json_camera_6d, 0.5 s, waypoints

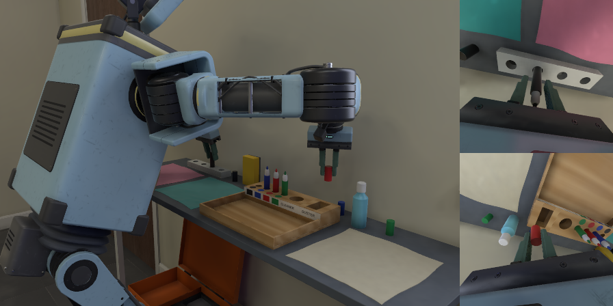R 267 48 1069, 6 92 38, -96 -6 29, 19. L -72 13 1617, 20 90 39, -64 -18 75, 33. Base. Camera 452, 0 -97 -23
{"right": {"position": [0.267, 0.048, 1.069], "rotation": [-0.288, 0.385, -0.877, -0.956, -0.058, 0.288], "gripper": 0.019}, "left": {"position": [-0.072, 0.013, 1.617], "rotation": [-0.743, 0.399, -0.537, -0.638, -0.178, 0.749], "gripper": 0.033}, "base": [0.000, 0.000, 0.000]}

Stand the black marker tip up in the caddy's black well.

{"right": {"position": [0.267, 0.048, 1.069], "rotation": [-0.288, 0.385, -0.877, -0.956, -0.058, 0.288], "gripper": 0.010}, "left": {"position": [-0.070, 0.015, 1.619], "rotation": [-0.743, 0.401, -0.536, -0.637, -0.178, 0.750], "gripper": 0.014}, "base": [0.000, 0.000, 0.000]}
